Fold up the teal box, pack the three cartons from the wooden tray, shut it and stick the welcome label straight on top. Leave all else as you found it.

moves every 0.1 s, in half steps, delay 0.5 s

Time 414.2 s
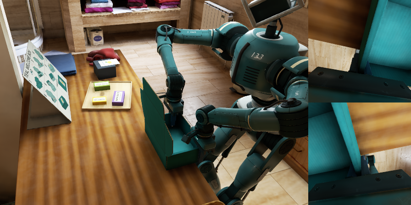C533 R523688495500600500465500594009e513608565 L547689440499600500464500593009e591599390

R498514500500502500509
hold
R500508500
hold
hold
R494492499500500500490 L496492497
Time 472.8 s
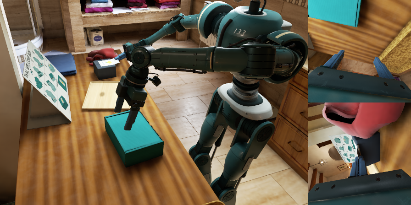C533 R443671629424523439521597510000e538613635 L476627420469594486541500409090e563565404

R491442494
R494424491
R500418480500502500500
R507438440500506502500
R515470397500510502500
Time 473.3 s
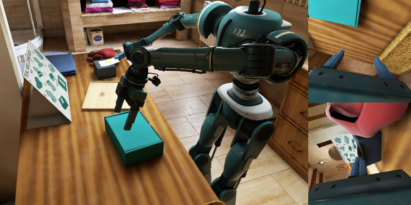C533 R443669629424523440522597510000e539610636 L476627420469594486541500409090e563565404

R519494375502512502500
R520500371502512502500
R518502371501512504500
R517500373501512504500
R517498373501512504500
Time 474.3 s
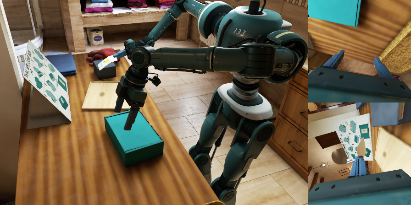C533 R446650590415521451519598508000e542587640 L476627420469594486541500409090e563565404

R515502385502512502500 L502510509499516496500
R514500393502512502500e444576427 L505520515497530493500
R514500393502512502500e421544412 L508530522496544489500
R513500384501512504500e404522393 L509538528496556487500
R519502377501512504500e409518377 L510542534495564485500
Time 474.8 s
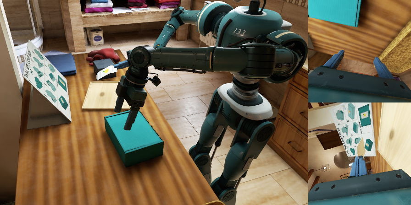C533 R451650557409518463516598506000e536606635 L476627420469594486541500409090e563565404

R527502375e426518370 L509542538495568485486
R541506377500498500500e449518383 L508540546495568483500
R553510380498488500500e459504393 L502536557495568483469
R568516386496478499500e461482405 L495532572495568485500
R581518393496468499500e461462415 L489530583495566485464
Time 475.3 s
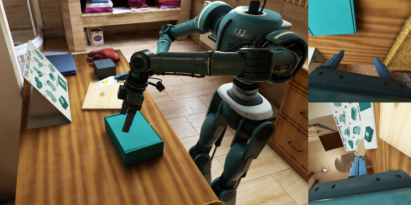C533 R455650527405516473515599506000e519624614 L477633425473596492512495401090e561568404

R590520401496460497500e472470430 L485528591495566485500
R592520407495456495500e489490449 L483526592495566485469
R581520424495462495500 L485524583494560487500
R564514443496470497500 L488518567496548489500
R537508464498482500500 L492510541497530493500
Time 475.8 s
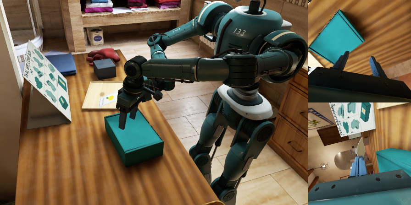C533 R467652495406514468513599506000e504625584 L478643438485599501451494413058e554574409

R517502483 L497504518
L497500504500502500500
R500500502500498500500 L500500500
hold
hold
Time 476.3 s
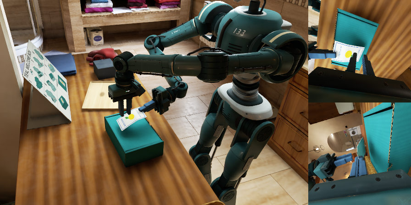C533 R488657473422514439513599506000e501623571 L474649459499600501413499451018e541580427

R500502500 L500502498
R495516507 L500520498
R491532515 L500540500
R493540515 L500552502
R499538506 L500552502
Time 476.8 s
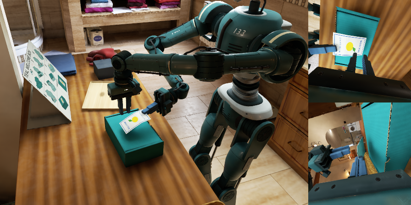C533 R490657471424513436512599506000e501623570 L473650462500600500410500456018e539581429

R500534500 L500550500
R500530500 L500550498
R500518500 L500548500
L500542500
L500532500
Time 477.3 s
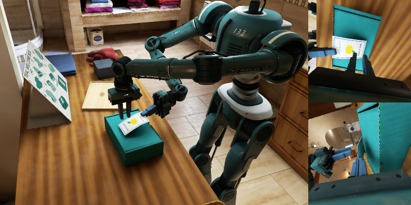C533 R489662473425513436512599506000e502625572 L474657462501600500410501456018e539585430

R500500500500500498512 L500524500
R500496500
R504492503500500500513 L500506500
R523492517
R540492534500500500519
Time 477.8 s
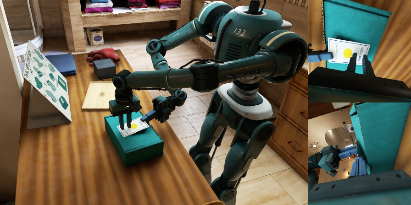C533 R489668473425513436512599506000e504628571 L474669462500600500410501456018e538592432

R529484564
R502472588500502502524e494468578 L502504502500500500503
R476468599e493448594 L509492504500500500503
R459466598498500500516 L519478510500500500507
R448464596 L538478517
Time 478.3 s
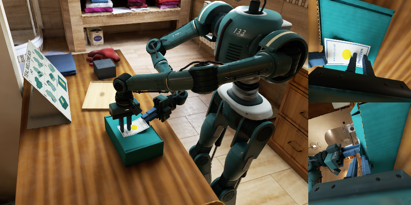C533 R491667475425514436513599506014e504628572 L474672462500600500410500456018e538593432

R442464591500500500510 L554490526500500500504
R442466585 L549506523
R444468581500500502505 L532512514
R453474569 L517518507
R464480552 L508518503
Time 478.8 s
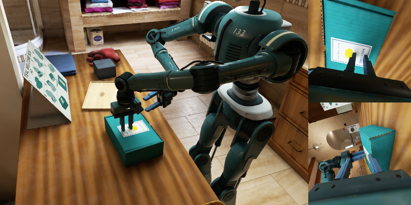C533 R491661496424514436513599506055e503619592 L475670463500600500410500456026e539591430

R480488529e514476523 L502512500
Re503488507 L500506500
R498500500
hold
hold
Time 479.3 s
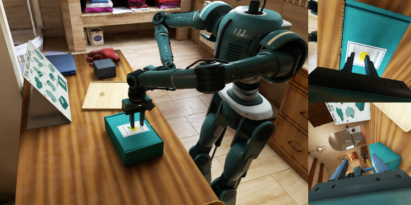C533 R476652519425513436512599506070e514603619 L485671468500600500410500456030e541590425

hold
L505474497500502498526
L512444490500508498540e512462480
L529424473502520500500e529446454
L553428453500532500500e547446433
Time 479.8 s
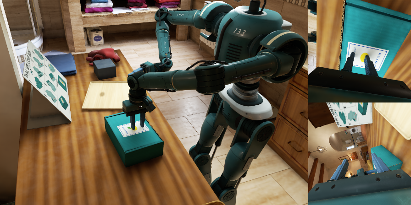C533 R474651522424513436512599506070e514601619 L485672468500600500410499456030e541590425

L571438436500542500500e561454422
L578450429500548498500
L581458427500550498500
L583456428500550498500
L581458427498548498500
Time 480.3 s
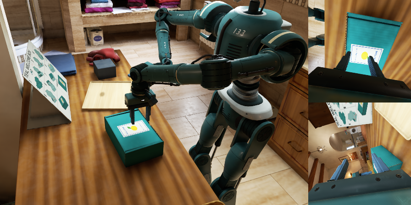C533 R474651522424513436512599506070e514601619 L490661464500600500406500465057e543583421

L576460431498546498500
L564468443500538498500
L549476456500530498500
L527488475498518500500e533490488
L510496492e511490498
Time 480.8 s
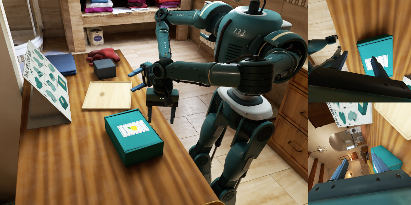C533 R474651522424513436512599506070e514601620 L510648446500600501400500507070e563574401

Le500498500
hold
hold
hold
hold
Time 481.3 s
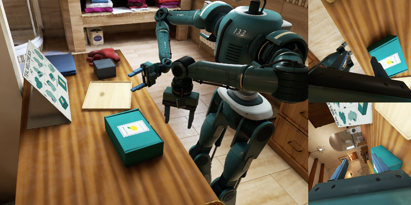C533 R474651521424513436512599506070e514601620 L523642435500600500406500533070e581573390

hold
hold
hold
hold
hold
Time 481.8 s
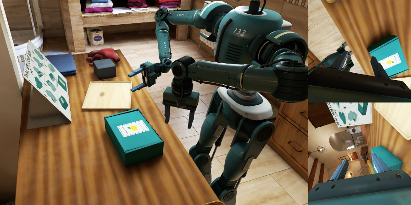C533 R474651522424513436512599506070e514601619 L523642435500600500406500533070e581572390

hold
hold
hold
hold
hold
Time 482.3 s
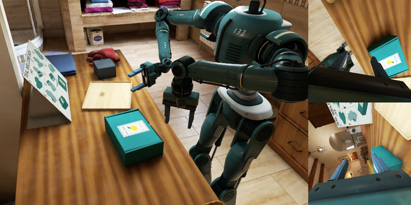C533 R474651522424513436512599506070e514601619 L523642435500600500405500533070e581572390

done
